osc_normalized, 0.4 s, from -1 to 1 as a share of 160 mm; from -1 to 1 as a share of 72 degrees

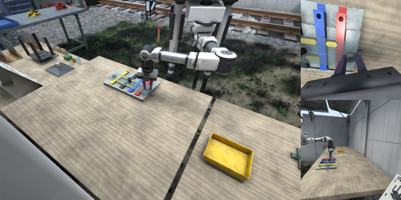R 526 -322 49, 0 0 -100, 13 99 0, 27. Base. Camera 1218 -251 615, -72 -6 -70, -8 100 0

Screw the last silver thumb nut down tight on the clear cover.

[0.000, 0.000, 0.000, 0.000, 0.000, -0.096, 1.00, 0.000, 0.000, 0.000]
